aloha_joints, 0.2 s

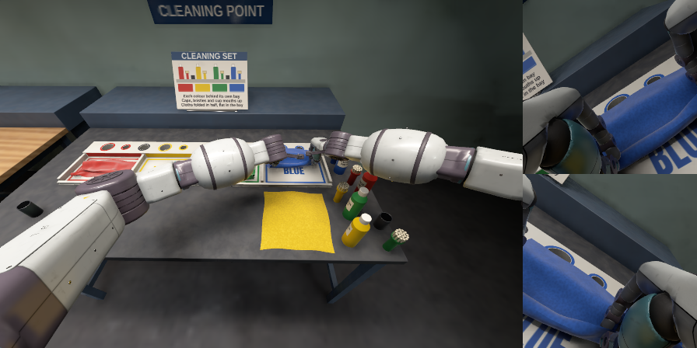R joints 100 49 -98 94 32 -48 73, 857 -244 52, 17 0 -98, 98 0 17, 0, tips 22 52 151, 29 72 155, 6 69 154. L joints 87 21 -80 88 20 -71 73, 840 -61 51, 17 0 -99, -99 1 -17, 0, tips 22 -55 151, 30 -67 154, 6 -66 154. Torso joints 471. Base. Head 0 46. Camera 201 0 633, 70 0 -72, 0 -100 0
[1.514, 0.365, -1.391, 1.543, 0.358, -1.244, 1.271, 0.00, 0.022, -0.055, 0.151, 0.030, -0.067, 0.154, 0.006, -0.066, 0.154, 1.751, 0.850, -1.713, 1.637, 0.560, -0.831, 1.272, 0.00, 0.022, 0.052, 0.151, 0.029, 0.072, 0.155, 0.006, 0.069, 0.154, 0.471, 0.000, 0.000, 0.000, -0.001, 0.799]

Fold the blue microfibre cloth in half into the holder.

[1.497, 0.377, -1.393, 1.577, 0.335, -1.260, 1.287, 0.00, 0.024, -0.069, 0.146, 0.029, -0.056, 0.149, 0.006, -0.062, 0.151, 1.732, 0.868, -1.706, 1.672, 0.519, -0.842, 1.301, 0.00, 0.024, 0.066, 0.146, 0.029, 0.058, 0.149, 0.006, 0.064, 0.151, 0.471, 0.000, 0.000, 0.000, 0.001, 0.799]
